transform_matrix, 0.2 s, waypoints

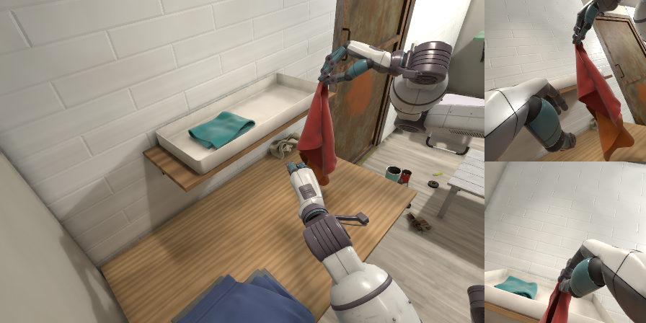R 780 -163 527, 78 5 -63, 60 -35 72, 0, tips 21 50 154, 31 62 155, 7 62 154. L 803 25 266, 26 -70 -66, -51 48 -71, 55, tips 22 -20 153, 30 -96 155, 6 -96 154. Base. Camera 689 638 844, 36 -71 -61, -92 -37 -11
right matrix: 0.185 0.600 0.778 0.780 0.936 -0.349 0.047 -0.163 0.300 0.720 -0.626 0.527; gripper: 0.000; thumb: 0.021 0.050 0.154; index: 0.031 0.062 0.155; middle: 0.007 0.062 0.154
left matrix: -0.816 -0.515 0.264 0.803 -0.528 0.476 -0.704 0.025 0.237 -0.713 -0.660 0.266; gripper: 0.055; thumb: 0.022 -0.020 0.153; index: 0.030 -0.096 0.155; middle: 0.006 -0.096 0.154
base: 0.000 0.000 0.000

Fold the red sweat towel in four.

right matrix: 0.186 0.599 0.779 0.780 0.935 -0.350 0.047 -0.163 0.301 0.720 -0.626 0.527; thumb: 0.026 0.086 0.137; index: 0.028 0.039 0.143; middle: 0.007 0.052 0.148
left index: 0.029 -0.096 0.155
